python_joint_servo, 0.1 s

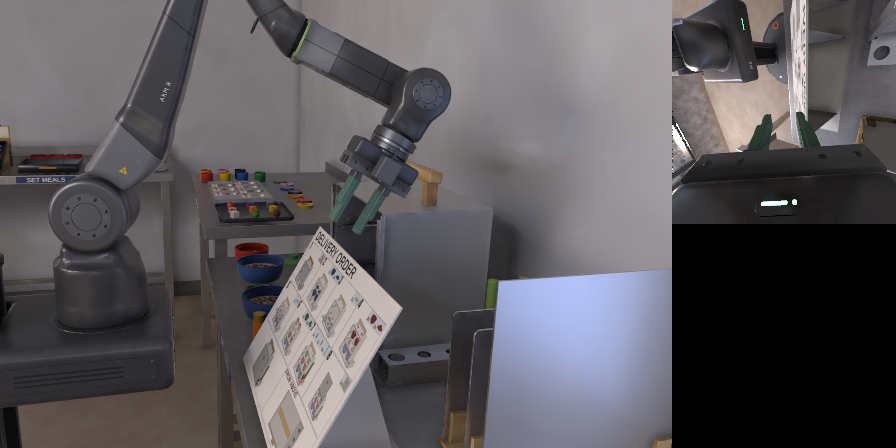R joints 9 34 81 -4 95 82, 440 -142 1088, -50 0 -87, 87 0 -50, 34. Torso joints 508. Base. Camera 167 -1004 1306, 27 93 -24, 96 -28 3
arm.servo_j([0.155, 0.591, 1.409, -0.076, 1.658, 1.431])
arm.gripper.move(0.034)
torso.move(0.508)
base.move(0.000, 0.000, 0.000)

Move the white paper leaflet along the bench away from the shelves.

arm.servo_j([0.153, 0.640, 1.398, -0.075, 1.621, 1.436])
